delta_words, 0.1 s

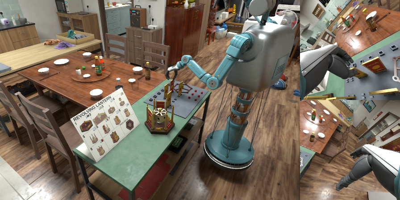R 586 236 1747, 0 100 0, -62 0 78, 96, tips 15 -12 123, 21 106 124, 4 106 125. L 177 741 1442, -6 100 1, 95 6 -30, 26, tips 15 -27 125, 21 -67 125, 4 -68 125. Base. Camera 927, 0 55 83, 100 0 0

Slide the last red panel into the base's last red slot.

R right 0 L right 9 down 6 away 27 cw 9 open 1t500500500i500500500m500500500 B500500500
